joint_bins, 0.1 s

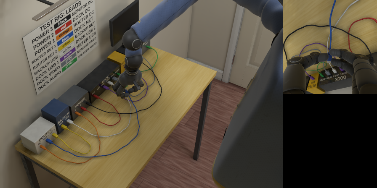R joints 85 39 -120 97 -55 -23 89, 777 -287 80, 23 -11 -97, 53 85 3, 4, tips 0 -15 159, 15 8 161, -15 14 160. Torso joints 922. Base. Camera -13 810 1370, 39 -61 -69, -84 -55 0

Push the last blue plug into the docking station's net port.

129 125 126 122 135 133 110 0 128 128 128 128 128 128 128 128 128 128 128 128 128
